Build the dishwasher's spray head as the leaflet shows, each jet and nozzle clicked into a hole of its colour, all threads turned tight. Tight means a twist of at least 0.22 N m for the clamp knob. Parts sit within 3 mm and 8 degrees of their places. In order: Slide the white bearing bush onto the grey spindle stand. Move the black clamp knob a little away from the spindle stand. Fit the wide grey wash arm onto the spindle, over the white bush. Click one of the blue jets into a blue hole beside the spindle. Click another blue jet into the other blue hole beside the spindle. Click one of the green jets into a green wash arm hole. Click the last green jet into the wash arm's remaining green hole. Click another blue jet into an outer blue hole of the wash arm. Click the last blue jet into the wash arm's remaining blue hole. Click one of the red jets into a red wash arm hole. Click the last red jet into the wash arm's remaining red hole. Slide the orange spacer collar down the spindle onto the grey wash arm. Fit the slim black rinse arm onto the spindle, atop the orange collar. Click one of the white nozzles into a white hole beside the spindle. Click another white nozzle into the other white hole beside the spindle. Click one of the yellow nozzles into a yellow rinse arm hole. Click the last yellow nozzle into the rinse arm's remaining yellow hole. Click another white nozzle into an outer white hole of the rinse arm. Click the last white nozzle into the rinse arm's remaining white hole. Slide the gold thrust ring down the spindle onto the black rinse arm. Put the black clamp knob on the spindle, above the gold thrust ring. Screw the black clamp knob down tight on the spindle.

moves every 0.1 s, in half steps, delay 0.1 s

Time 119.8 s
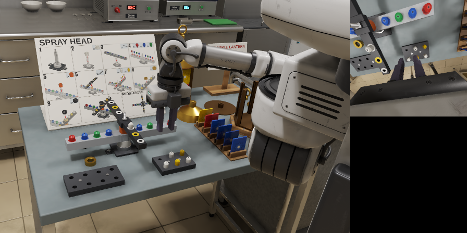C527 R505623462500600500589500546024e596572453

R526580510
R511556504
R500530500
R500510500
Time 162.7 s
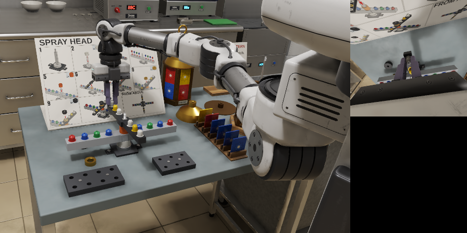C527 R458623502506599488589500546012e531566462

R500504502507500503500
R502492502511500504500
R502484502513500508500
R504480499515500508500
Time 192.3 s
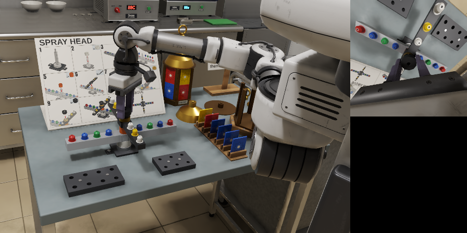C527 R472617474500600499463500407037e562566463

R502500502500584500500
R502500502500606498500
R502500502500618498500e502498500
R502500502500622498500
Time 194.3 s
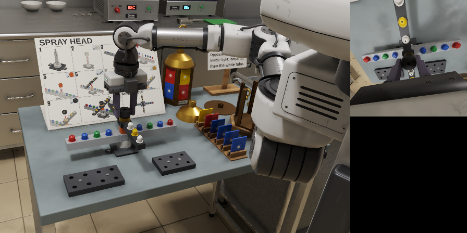C527 R472617474500600500595500532037e562553462

R502502500498622498500
R502502500498620498500
R502502500498620498500
R502502500498620498500e495480495
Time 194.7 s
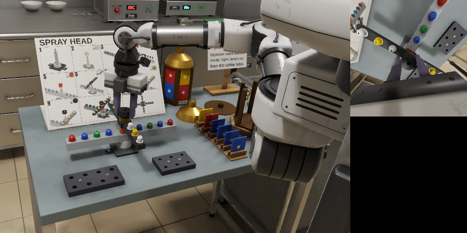C527 R472617474499600500591501458037e562549461

R502502500498610498500
R502502500498590498500
R500502500498560498500
R500502500498528498500
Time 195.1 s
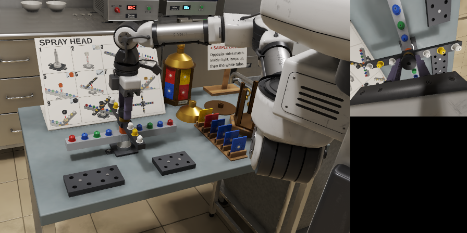C527 R472617474499600501537501407037e561545459

hold
hold
R500502500498500498510
R500502500498500498508
hold
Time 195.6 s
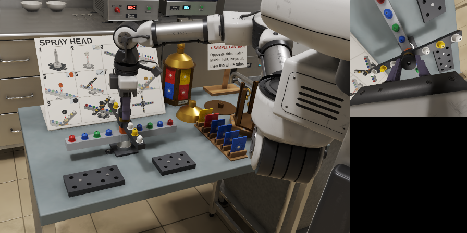C527 R472617474500600501525501403037e561544459

hold
R500500500498494500500
R500498500500468500500
R500498500500436500500
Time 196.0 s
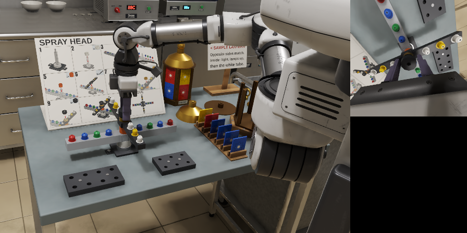C527 R472618474500600500529500404045e561544459

R500500500500408500500
R500500500500392502500
R500500500500386502500
R500500500502384502500
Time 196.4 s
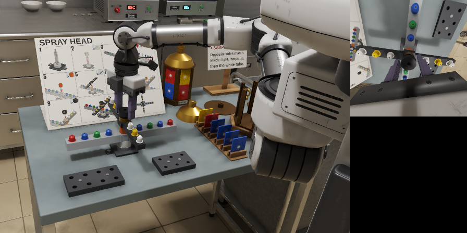C527 R472617474500600500587500450045e562549461

R500500500502384502500
R500500500500384500500
R500500500500384500500
R500500500500384502500
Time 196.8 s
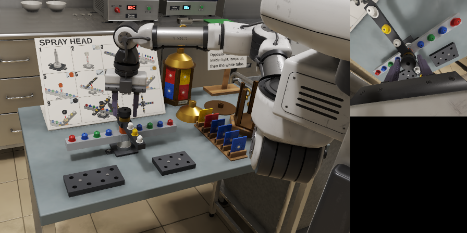C527 R472617474500600500598500520045e562552461

R500500500500384502500
R500500500500384502500
R500500500502384502500
R500500500502384502500
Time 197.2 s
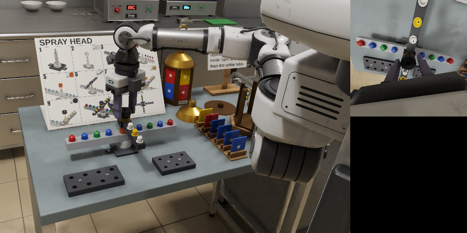C527 R472617474500600500543500590045e563557462

R500500500500384500500
R500500500500384500500
R500500500500384502500
R500500500500384502500
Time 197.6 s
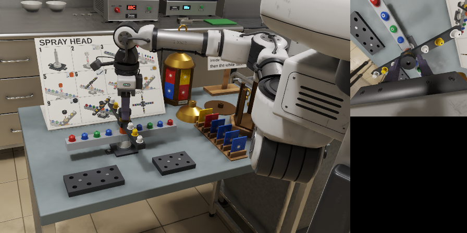C527 R472617474500600500473500596045e562559463

R500500500502384500500
R500500500502384500500
R500500500500384502500
R502500502500384502500
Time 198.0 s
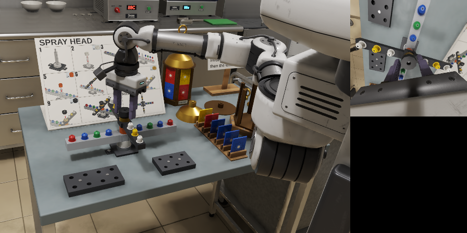C527 R472617474500600500411500546045e562561463

R502502502500384500500
R500500500500388500500
R498500498500404500500
R500500500500428500460
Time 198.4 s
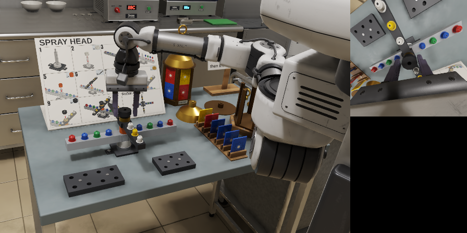C527 R472617474500600500408500462045e563564463

R500500500500460500460
R500500500500484500460
R500500500500498500460
hold
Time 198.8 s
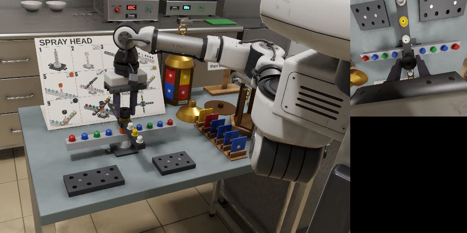C527 R472617474500600500416500445037e562565463

hold
R502500502502506500500
R502500502500532500500
R502500502500564500500
R502500502500592498500e502498500
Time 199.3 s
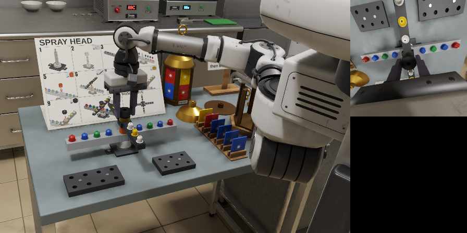C527 R472617474500600500412500452036e562564463

R502500502500610498500
R502500502500618498500
R502500502500618498500
R502500502498618498500
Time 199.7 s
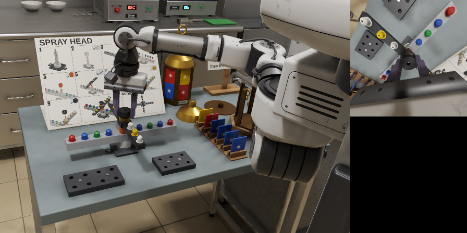C527 R472617474499600500402499521036e563563463

R502500502498618498500
R502500502498620498500
R502500502499618496500
R502500502497618496500e498490498
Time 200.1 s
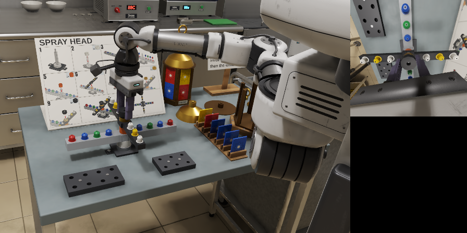C527 R472617474499600500458499591036e563560463

R502500502498618498500
R502500502498620498500
R502500500498620498500
R502500500498618498500
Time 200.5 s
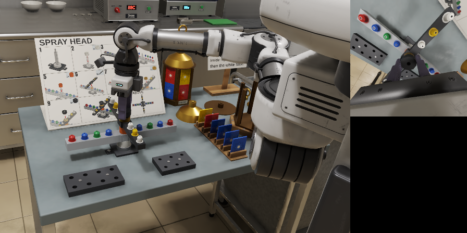C527 R472618474499600501527499596036e563558462

R502500500498618498500
R502500500498618498500e498488498
R502500500498618498500
R502502500498618500500
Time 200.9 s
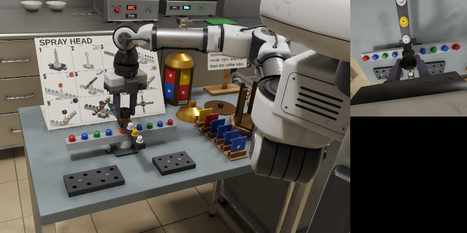C527 R472618474500600501593500536036e562554462

R502502500498618500500
R502502500498618500500
R502502500498618500500
R502502500498618500500
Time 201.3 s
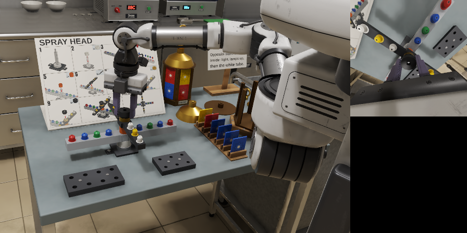C527 R472618474500600501590500456036e562549461

R502502500498614498500e497482494
R502502500498596498500
R502502500498574498500
R502502500498542498500
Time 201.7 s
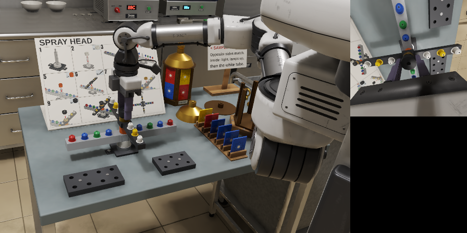C527 R472618474500600501538501407036e561545459

hold
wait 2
R502502500498500498510
R502502500498500498509
hold
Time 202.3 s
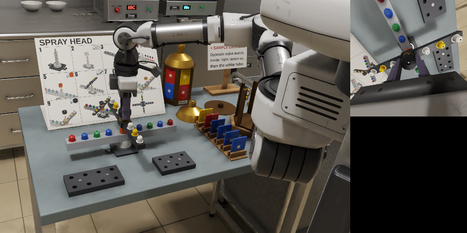C527 R472618474500600501526501404036e561545459

hold
hold
hold
R498498500500484500500
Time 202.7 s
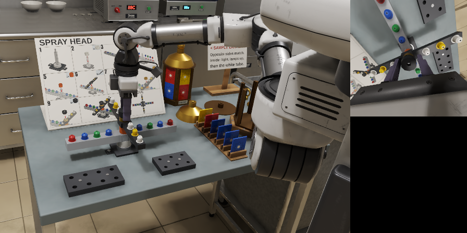C527 R472618474500600500526500404045e561545459

R498498500500452502500
R500500500500422502500
R500500500500400500500
R500500500502388500500
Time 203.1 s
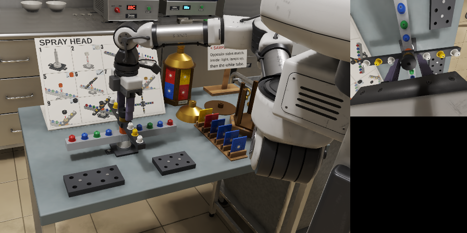C527 R472618474500600500561500420045e561547460

R500500500500384502500
R500500500500384502500
R500500502500384502500
R500500500502384500500
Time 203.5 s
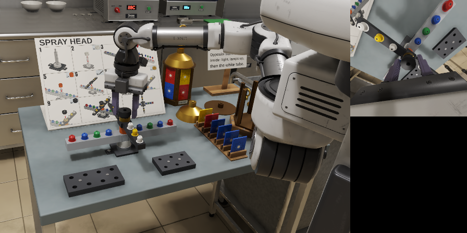C527 R472618474500600500599500490045e562551461

R500500500502384500500
R500500500500384502500
R500502500500384502500
R500500500500384502500
